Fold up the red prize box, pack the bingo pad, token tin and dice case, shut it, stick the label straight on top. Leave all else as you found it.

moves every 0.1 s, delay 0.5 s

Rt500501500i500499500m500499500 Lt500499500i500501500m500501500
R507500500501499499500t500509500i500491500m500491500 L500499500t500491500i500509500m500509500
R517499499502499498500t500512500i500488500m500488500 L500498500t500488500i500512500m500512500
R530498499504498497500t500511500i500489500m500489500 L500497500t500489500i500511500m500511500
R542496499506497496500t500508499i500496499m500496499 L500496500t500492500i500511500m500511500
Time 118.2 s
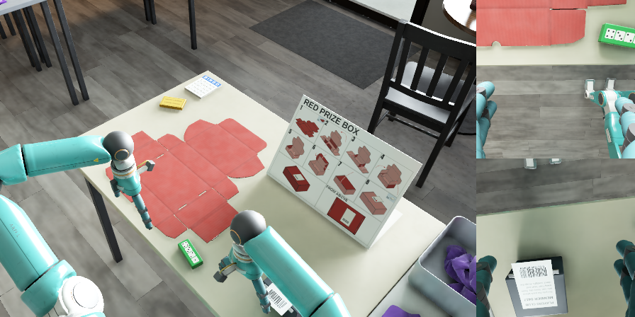C546 R511742379500600500435500576126t500425646i512574647m488574647e553693319 L435740435500600499565499424126t500575645i512426647m488426647e370674398

R549496498506497496500i500496500m500496500 L500495500t500493500i500511500m500511500
R551496498506496495500t500499500i500499500m500499500 L500495500t500494500i500511500m500511500
R551496499507496495500t500503502i500492501m500492501 L500495500t500494500i500511500m500511500
R550496499507497495500t500501500i500498500m500498500e515500474 L500495500t500494500i500511500m500511500
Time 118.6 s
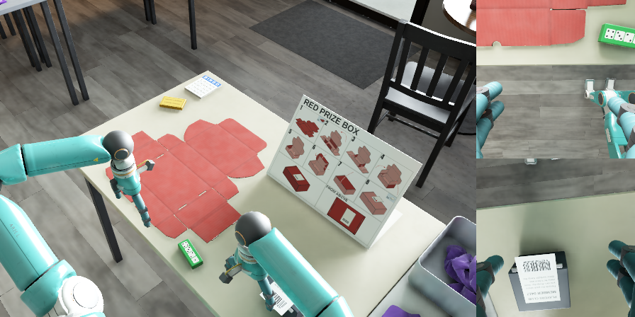C546 R516741379502600502434500575111t500435646i512564647m488564647e555693317 L434740435500600499565499424112t500565646i512436647m488436647e370674398

R550497498507497495500t500508501i500494501m500494501e514500473 L500495500t500493500i500511500m500511500
R550496498507496495500t500518500i500487500m500487500 L500496500t500492500i500511500m500511500
R550497498507496495500t500502500i500498500m500498500 L500496500t500491500i500505500m500505500
R550496499507497495500t500494499i500505499m500505499 L500495500t500491500i500505500m500505500
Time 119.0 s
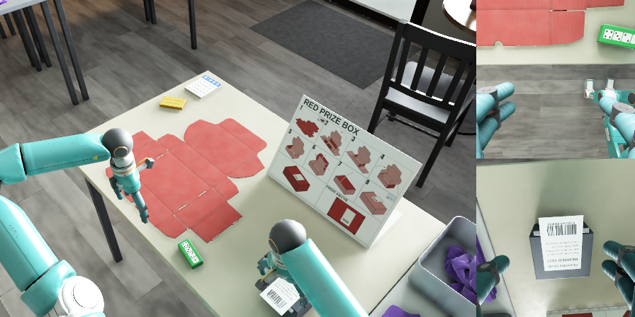C546 R537740379507599511430497571103t500439646i512559647m488559647e563694308 L434738435501600499565499424091t500557646i512449647m488449647e370674398

R550496499507497495500 L500495500t500491500i500504500m500504500
R550497499507496494500 L500495500t500491500
R550497498507496494500 L500495500t500497499i500505499m500505499
R550497498506497495500e504502485 L501495500t500488498i500511498m500511498
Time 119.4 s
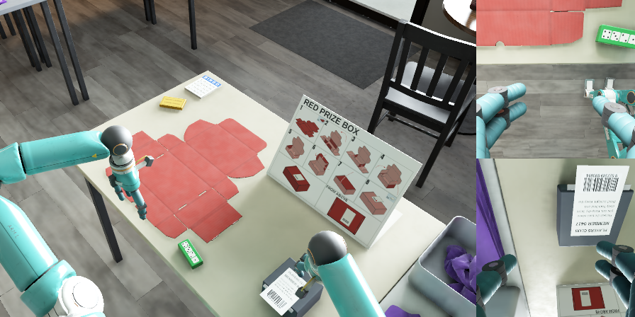C546 R559738379513597522426495567081t500451647i512549648m488549648e569695296 L434736435500600499565499424070t500549646i512461647m488461647e370674398

R550496499507497495500 L500495500t500498500i500499500m500499500
R551496499507496495500 L500496500i500497500m500497500
R550498498507496495500 L500496500
R550497498507497495500 L500495500
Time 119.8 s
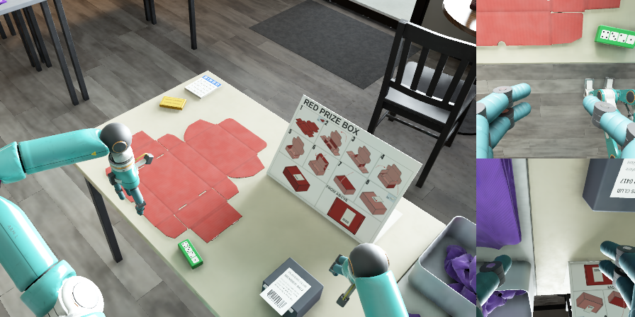C546 R578737379518593532422494562097t500442646i512556647m488556647e573698288 L434734435500600499565499424057t500539646i512465647m488465647e370674398

R543498498506497495500 L500495500
R533498499505498496500 L500497500
R520499500503499498500 L500499500
R508499500
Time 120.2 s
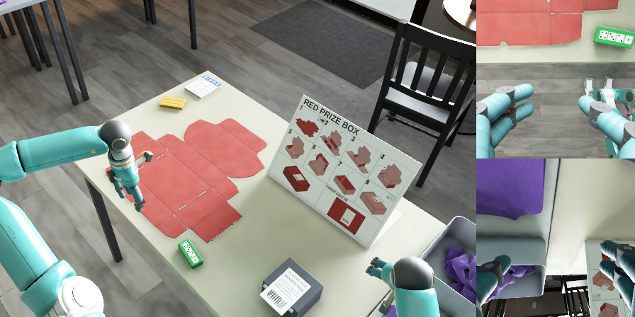C546 R602735379522587543418493557098t500442646i512557647m488557647e575700283 L435732435500600499565499424050t500534646i512467646m488467646e370673398

hold
hold
hold
R500505501e501508502 L500503500
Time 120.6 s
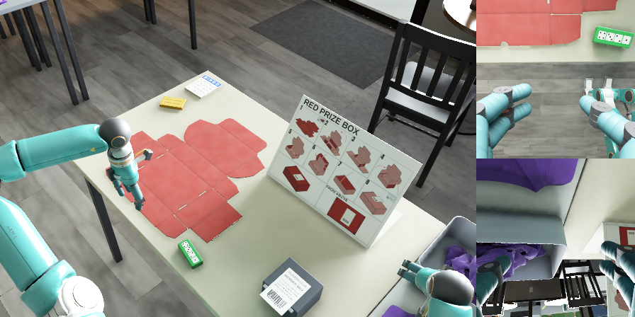C546 R619734378526582551416493553098t500442646i512557647m488557647e576703282 L435730435500600499565499424052t500535646i512466646m488466646e370673398

R500514501e503527505 L500511501e503505498
R500523500499500501500e504543507 L500520501499500501500e505510496
R500527499e504548507 L501524500e505514495
R501523500e503544506 L501523500e503515494
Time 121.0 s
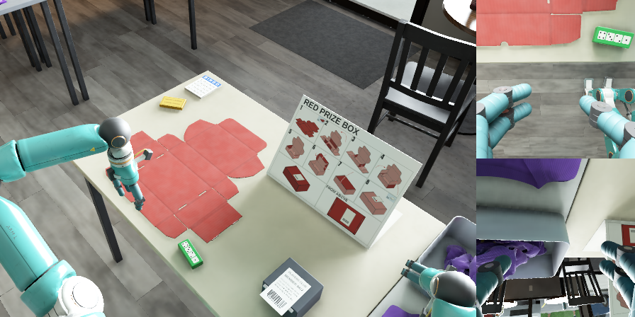C546 R620734378526582552415493553098t500442646i512557647m488557647e576703282 L435730435500600499565499424052t500535646i512466646m488466646e370673398

R500519500e502539506 L499520500501500499500e501516494
R500513500500500499500e501533507 L499515500e500516494
R500504500e499522506
Re499508505 L500501499
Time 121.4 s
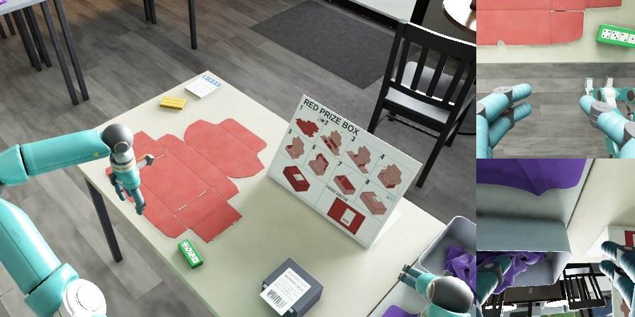C546 R620740379525582551415493553098t500442646i512557647m488557647e577713284 L434735435500600499565499424052t500535646i512466646m488466646e371676397

R500498500
R500501500500500500500
R500501500
hold
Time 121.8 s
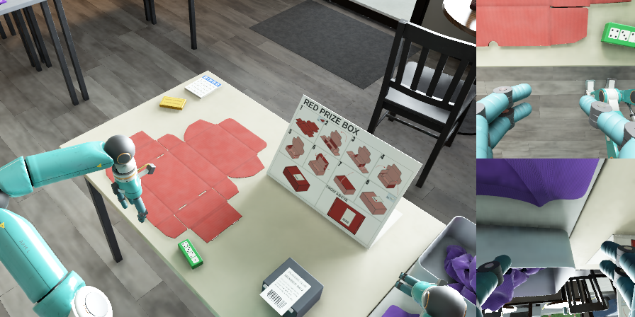C546 R620749379526582551415494553098t500442646i512557647m488557647e578731287 L435744435500600499565499424052t500535646i512466646m488466646e372682395

L500500500
hold
hold
R500501500
hold
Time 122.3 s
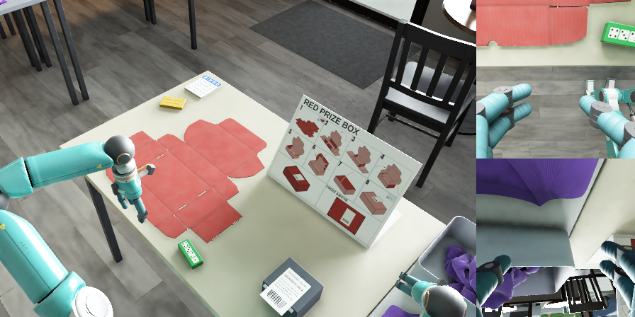C546 R620748379526582551415494553098t500442646i512557647m488557647e578733288 L435744435500600499565499424052t500535646i512466646m488466646e372683394

hold
B500501500
B500503500
B500505500
B499507501
B499510501
B499512501
B499514501
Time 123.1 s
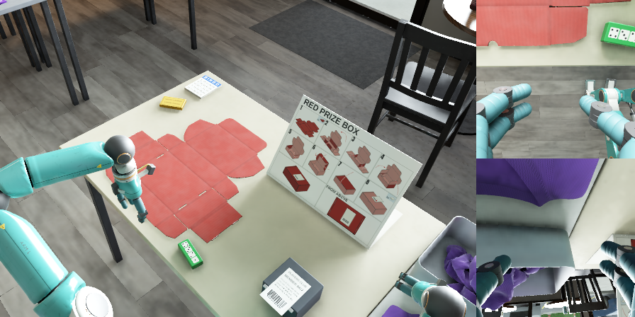C546 R620748379526582551415494553098t500442646i512557647m488557647e577733288 L434744435500600499565499424052t500535646i512466646m488466646e372683394

B498516501
B498518501
B498520501
B498522501
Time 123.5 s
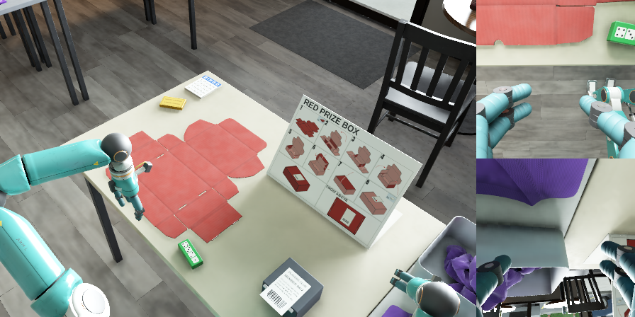C546 R617748381526582551415494552098t500442646i512557647m488557647e575733290 L432744438500600499565499424052t500535646i512466646m488466646e370683396

B498524502
B498525502
B498527502
B498529502
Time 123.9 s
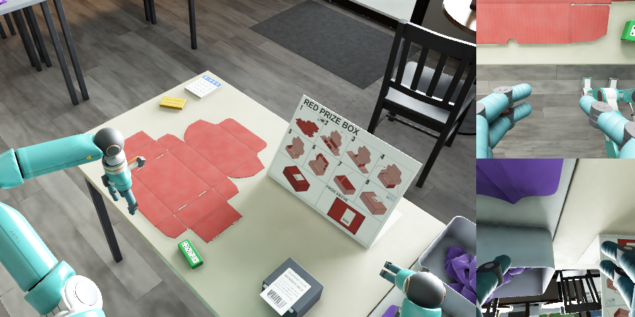C546 R612748387525582551415494552098t500442646i512557647m488557647e570733295 L426744443500600499565499424052t500535646i512466646m488466646e364683401

B497530502
B497532502
B497533502
B497535502
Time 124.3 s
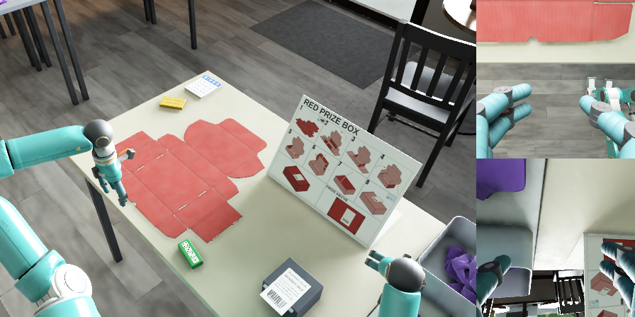C546 R605748394525582552415494552098t500442646i512557647m488557647e563733303 L419744449500600499566499425052t500535646i512466646m488466646e357683408

B497536502
B497537503
B496537503
B496538503
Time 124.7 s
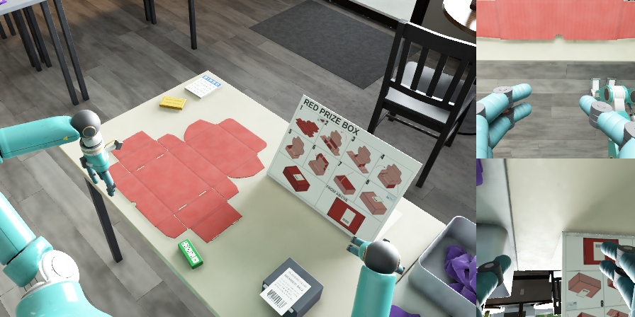C546 R595748404525582552414494551098t500442646i512557647m488557647e554733313 L408744458500600499566499425052t500535646i512466646m488466646e347683416

B497539502
B497540502
B496540503
B496540503
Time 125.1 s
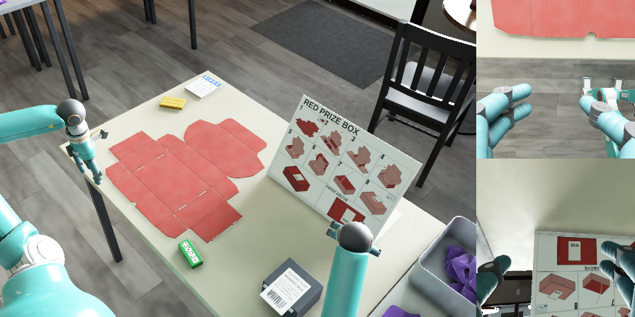C546 R581748418524582552414494551098t500442646i512557647m488557647e543733324 L395744470500600499567499425052t500535646i512466646m488466646e335683426

B496541503
R500500500 B496541503
B497541503
B497541502
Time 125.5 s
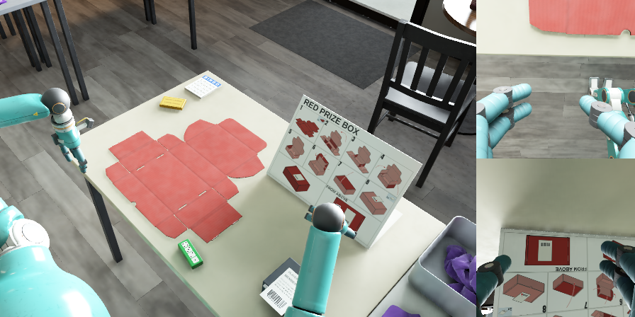C546 R568748431524582552414494550098t500442646i512557647m488557647e530733337 L381744482500600499567499426052t500535646i512466646m488466646e321683437

B496540502
B496539503
B496540503
B497539503
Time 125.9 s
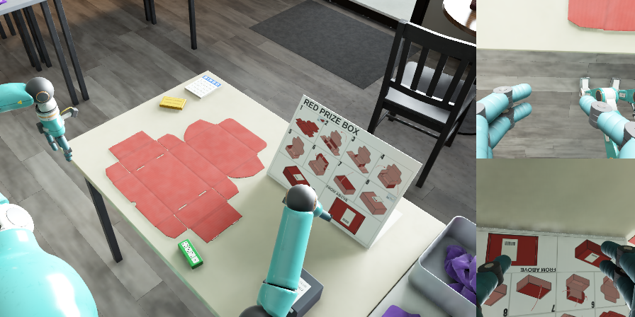C546 R554748444524582552413494549098t500442646i512557647m488557647e517733350 L366744493500600499568499427052t500535646i512466646m488466646e307683448

B497538502
B497537502
B497537502
B497536503
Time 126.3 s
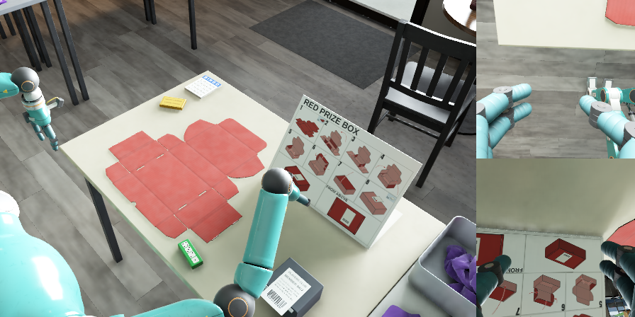C546 R542748455523582552413494549098t500442646i512557647m488557647e504733363 L354744503500600499568499427052t500535646i512466646m488466646e294683460

B497534503
B497533502
B497531502
B497530502
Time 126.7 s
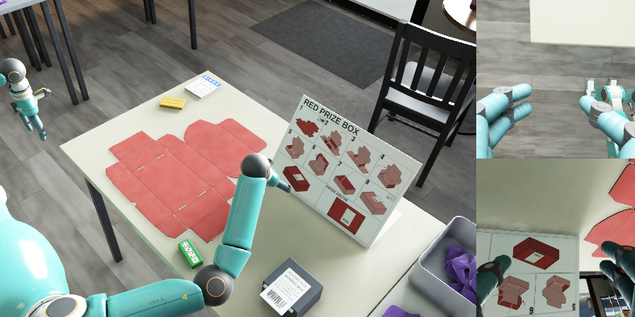C546 R529748468523582553412494548098t500442646i512557647m488557647e492733375 L341744514500600499569499427052t500535646i512466646m488466646e281683470

B497528502
B498527502
B498525502
B498523501
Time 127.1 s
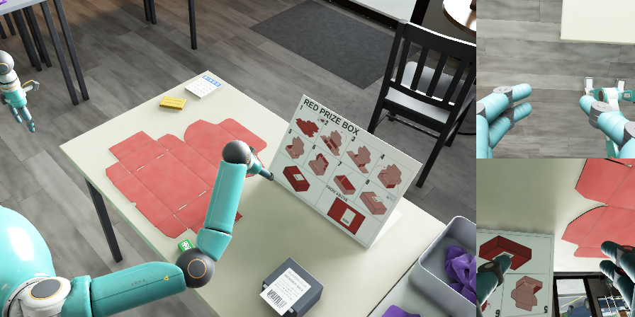C546 R517748479523582553412494547098t500442646i512557647m488557647e480733386 L328744524500600499569499428052t500535646i512466646m488466646e268683479

B498521501
B498519501
B498517501
B499515501
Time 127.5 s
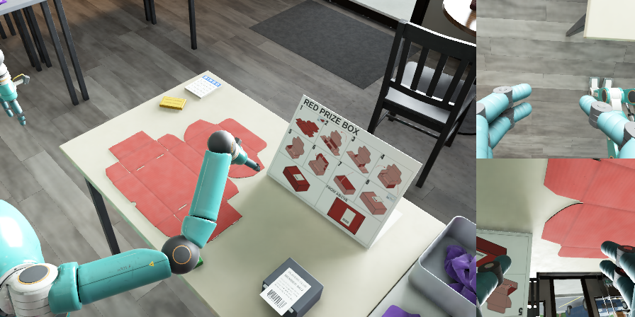C546 R506748489522582553412494547098t500442646i512557647m488557647e471733395 L317744533500600499570499429052t500535646i512466646m488466646e258683487

B499513501
B499511501
B499509501
B500506501
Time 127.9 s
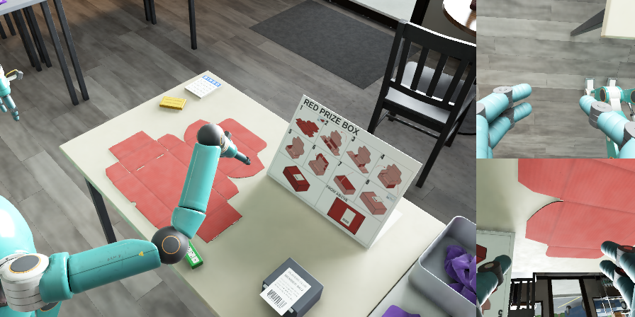C546 R499748495522582553412494546098t500442646i512557647m488557647e464733401 L310744539500600499570499429052t500535646i512466646m488466646e251683493

B500504500
hold
hold
hold
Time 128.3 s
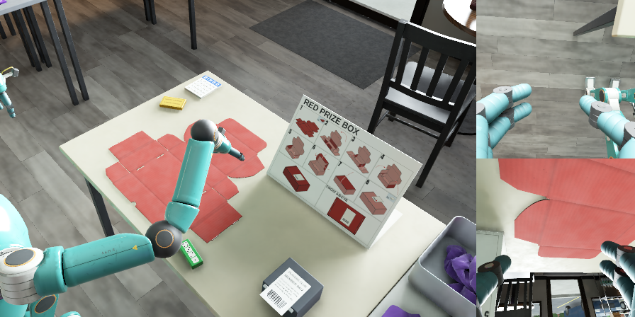C546 R494748499522582553411494546098t500442646i512557647m488557647e459733405 L305744542500600499570499429052t500535646i512466646m488466646e246683496

L501500500
L503500500500500499500
L506500499500501497500
L511499498500502495500e500499499
L516499497500502493500e501498498
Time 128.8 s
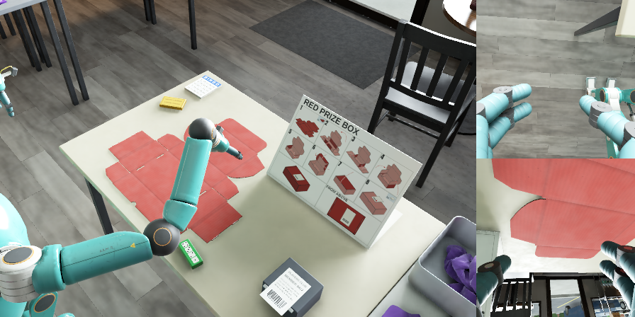C546 R493748500522582553411494546098t500442646i512557647m488557647e458733407 L304744543500600499570499429052t500535646i512466646m488466646e245683498

L520498496500502492500e501498499
L524497495501503490500e500498499
L528495494501503487500e500498498
L531493493500503486500e501498498
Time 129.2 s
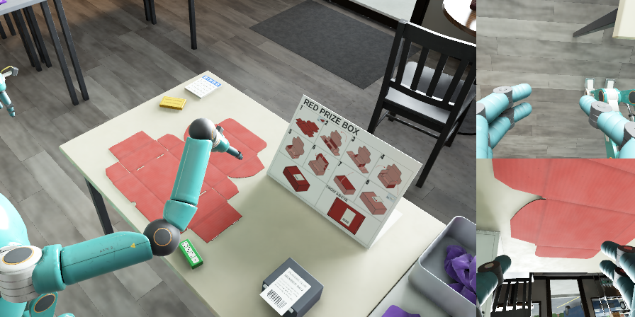C546 R493748500522582553411494546098t500442646i512557647m488557647e458733407 L305744543502600499570498429052t500535646i512466646m488466646e245683498

L534491492500503485500e501498499
L537489491501503483500e501498499
L540486490501503481500e501498498
L541482489500502480500e501498498
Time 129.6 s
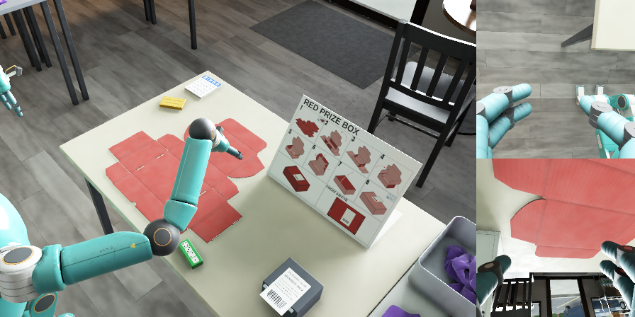C546 R493748500522582553411494546098t500442646i512557647m488557647e458733407 L314743541514599499567490426052t500535646i512466646m488466646e245682498

L542478489500501479500e501498498
L542475489501500478500e501497498
L542472490501499477500e501497498
L541468491500498476500e501498498
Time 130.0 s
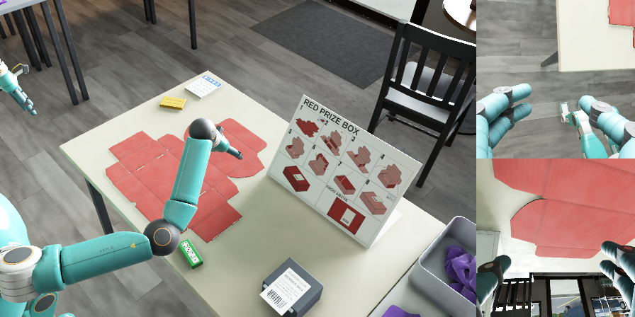C546 R493748500522582553411494546098t500442646i512557647m488557647e458733407 L327740538532595499561479424052t500535646i512466646m488466646e246681497

L538465493500496476500e501498498
L534463495500494476500e501497498
L530462497499492476500e501497498
L526462501499490477500e502498499
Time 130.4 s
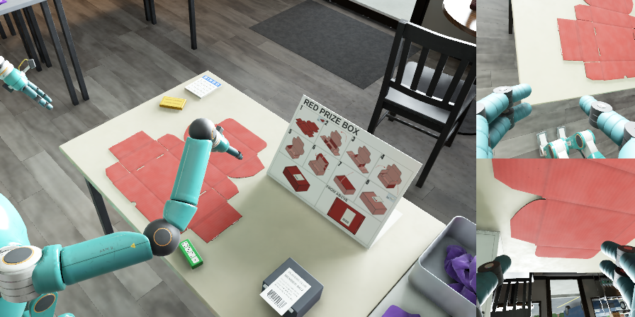C546 R493748500522582553411494546098t500442646i512557647m488557647e458733407 L348730533562579500549461422052t500535646i512466646m488466646e247680496

L521462505499488478500e502498499
L516464508499486479500e502497499
L510468512498484480500e502497499
L503472515497481482500e503497499
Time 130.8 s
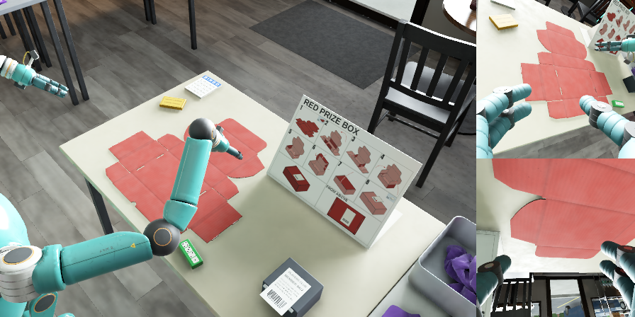C546 R493748500522582553411494546098t500442646i512557647m488557647e458733407 L365714531585553505537447424052t500535646i512466646m488466646e248678496

L497476518497479484500e503497498
L491484521496477487500e504497499
L486489522495476489500e504497499
L480493523494475491500e505495499
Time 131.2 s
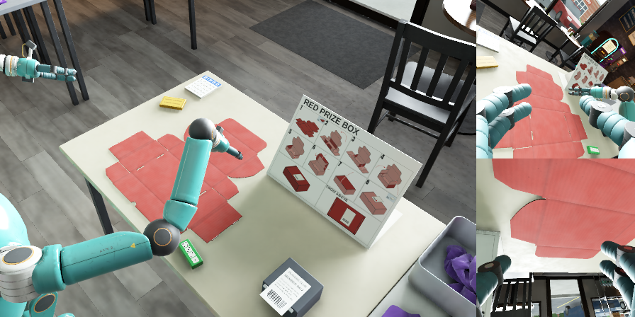C546 R493748500522582553411494546098t500442646i512557647m488557647e458733407 L374699532595527518531436430052t500535646i512466646m488466646e249677495

L475497522494474492500e506494499
L471501520493473493500e507494499
L467506517492472494500e508495499
L464509513491472496500e509494499
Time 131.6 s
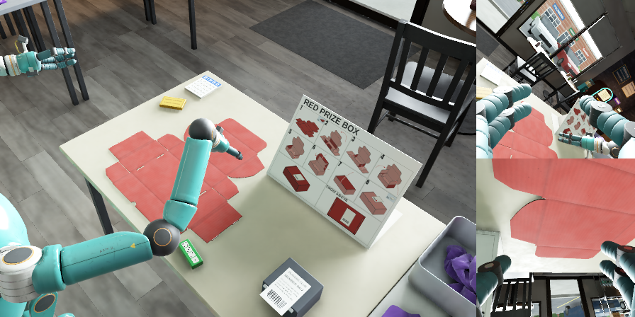C546 R493748500522582553411494546098t500442646i512557647m488557647e458733407 L374687541588504548534424444052t500535646i512466646m488466646e251675494

L461512509491472498500e509494499
L458515504491471500500e510494499
L455518500489470500500e511494500
L455521498484470497500e511494501
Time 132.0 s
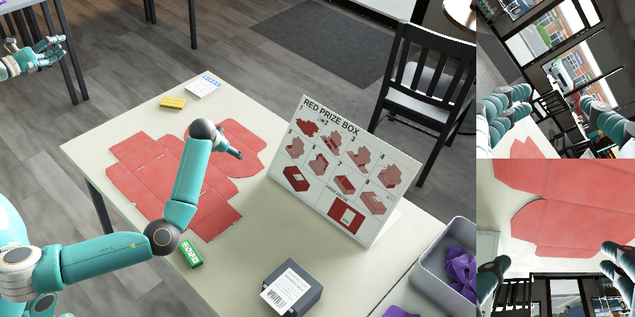C546 R493748500522582553411494546098t500442646i512557647m488557647e458733407 L363686551564501577541415466052t500535646i512466646m488466646e253673493

L461523499480471493500e510495504
L470525500477473488500
L480525499476476484500
L488523497476478481500
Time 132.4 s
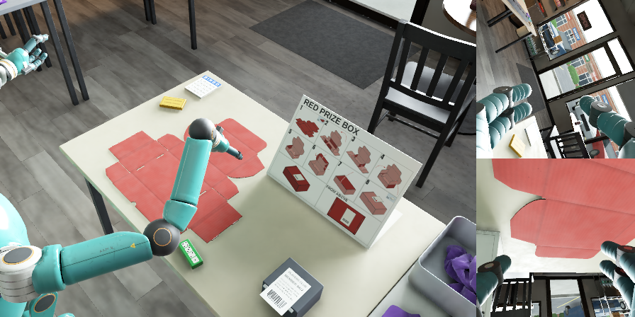C546 R493748500522582553411494546098t500442646i512557647m488557647e458733407 L345692555527511596547412497052t500535646i512466646m488466646e256671493

L493521494477479481500
L497518491477480482500
L501515489478481483500e506500505
L503512487480482484500
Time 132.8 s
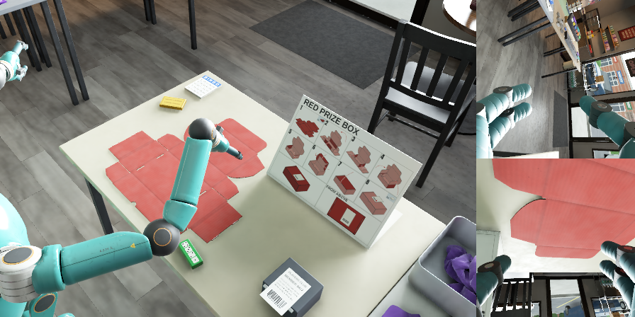C546 R493748500522582553411494546098t500442646i512557647m488557647e458733407 L328702554490537592531413538052t500535646i512466646m488466646e260670495

L505509486481483486500
L506506486482484487500
L507503486483485488500
L508501486484487490500
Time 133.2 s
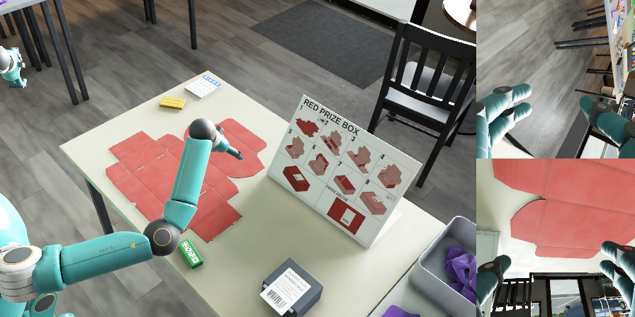C546 R493748500522582553411494546098t500442646i512557647m488557647e458733407 L324712551479570568491429570052t500535646i512466646m488466646e262671499

L508499488486488491500
L508498489487490492500
L507497490489491493500
L507497492490492494500
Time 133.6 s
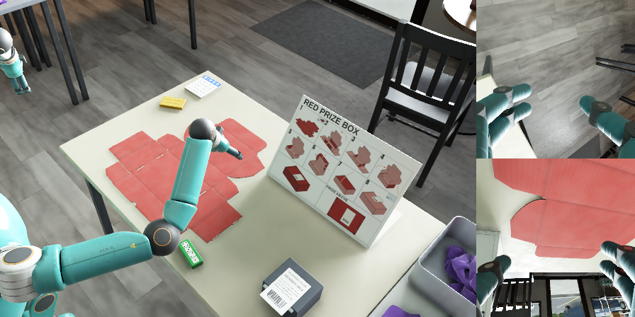C546 R493748500522582553411494546098t500442646i512557647m488557647e458733407 L326716544483590540458457580052t500535646i512466646m488466646e264671501

L506497494492494495500
L505497495493495496500
L503497496495496497500
L502498497497498498500
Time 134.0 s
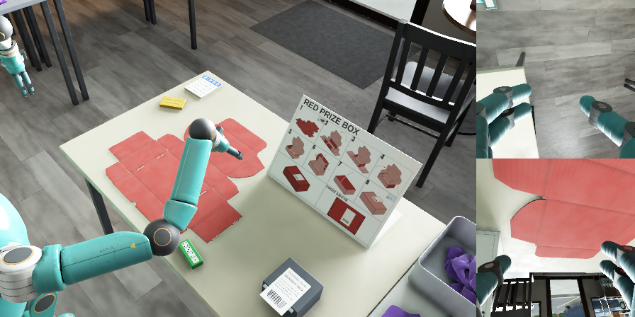C546 R493748500522582553411494546098t500442646i512557647m488557647e458733407 L329716539490598519441479578052t500535646i512466646m488466646e266672503

L501499498498499499500
hold
hold
hold
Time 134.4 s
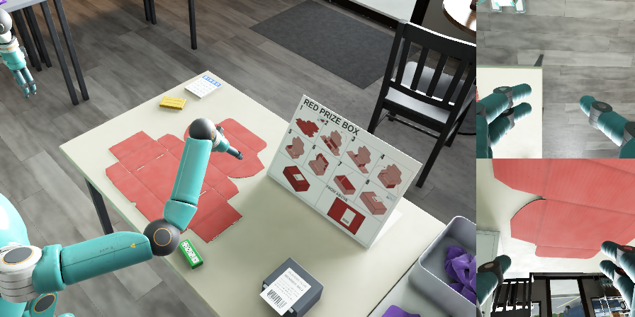C546 R493748500522582553411494546098t500442646i512557647m488557647e458733407 L332715535497600505432495573052t500535646i512466646m488466646e267672504

L500500501500500499500
L499500504500499498500
L498500508501499497500
L497499513501498495500
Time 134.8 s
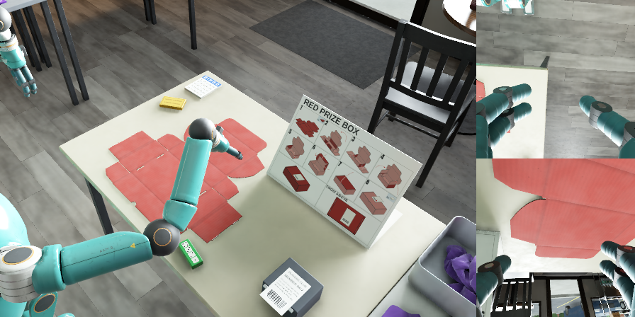C546 R493748500522582553411494546098t500442646i512557647m488557647e458733407 L333714534500600500429500571052t500535646i512466646m488466646e267673505

L496499517500497492500e489510506
L495501522500496490500
L495503527500496489500
L495505531500495488500
L496507534500495487500
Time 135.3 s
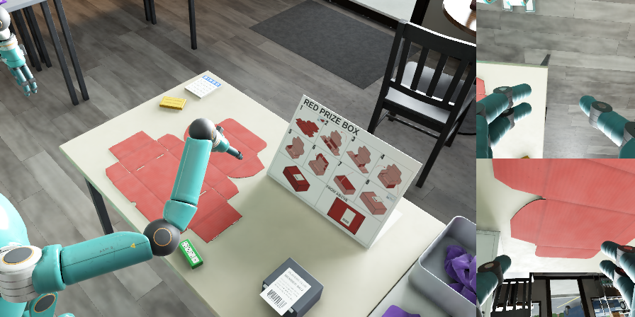C546 R493748500522582553411494546098t500442646i512557647m488557647e458733407 L333714535502600500429501570052t500535646i512466646m488466646e265674506

L498511536499495486500
L501515537499495486500
L506520538499495486500
L513524538498496486500e502541524
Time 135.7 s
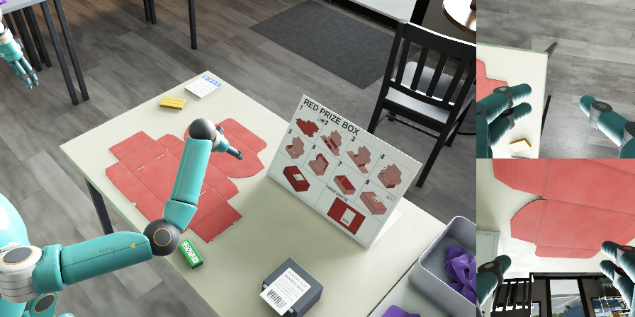C546 R493748500522582553411494546098t500442646i512557647m488557647e458733407 L331714543514599501426510567052t500535646i512466646m488466646e260680510

L521527536497496487500e510543526
L529530534497497488500
L538531529498499489500
L547533524499500490500e531537523
